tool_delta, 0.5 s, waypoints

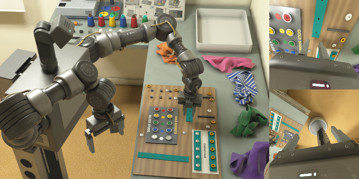R -122 996 878, 0 100 0, -77 0 -64, 110. L 228 1382 1381, 0 100 0, 97 0 -23, 32. Base. Camera 1452, -2 66 75, 100 3 0

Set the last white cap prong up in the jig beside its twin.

R500500500 L600598516500501486500 B500500500
